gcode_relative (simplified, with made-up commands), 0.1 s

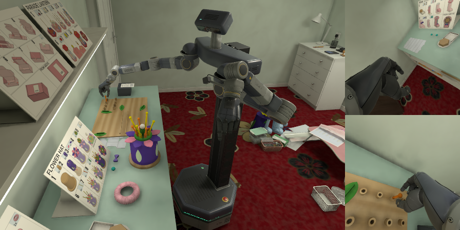R 620 -617 905, -1 0 -100, 85 -53 -1, 14, tips 15 27 124, 15 67 126, 6 44 74, -10 40 66, -21 39 60. L 302 518 1219, 0 0 -100, -64 -77 0, 26, tips 15 -18 125, 15 -75 126, 6 -44 74, -10 -40 66, -22 -39 60. Base. Camera 736 1095 1730, -32 -79 -53, -93 38 0

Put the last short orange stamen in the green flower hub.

T1 G91 G1 X0.5 Y0.0 Z-5.8 A0.0 B0.0 C0.0 S10.0
T1 M100 (thumb) 0.0 3.4 0.0
T1 M100 (index) 0.3 -4.7 0.0
T2 G91 G1 X0.0 Y0.0 Z0.0 A0.0 B0.0 C0.0 S26.5
